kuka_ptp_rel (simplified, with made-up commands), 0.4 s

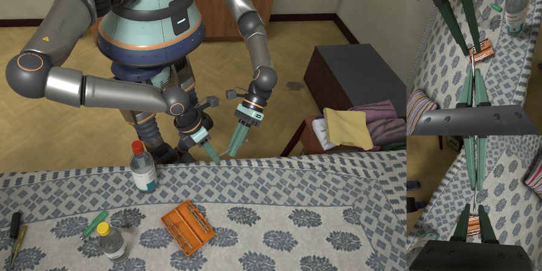R joints 80 62 -103 111 -112 46 -15, 466 -223 241, 36 26 -90, 90 -35 26, 19. L joints 50 -3 -59 61 66 -58 103, 491 -169 231, 8 -69 -72, -84 34 -42, 4. Torso joints 379. Camera 730 -609 896, -39 50 -77, 76 64 3

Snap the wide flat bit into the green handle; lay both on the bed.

R: PTP_REL {A1 0.67, A2 2.52, A3 0.26, A4 1.60, A5 1.17, A6 0.45, A7 -1.59}
R: GRIP(30.7)
L: PTP_REL {A1 -0.01, A2 0.01, A3 -0.02, A4 0.07, A5 -0.04, A6 0.00, A7 0.06}
L: GRIP(0.1)
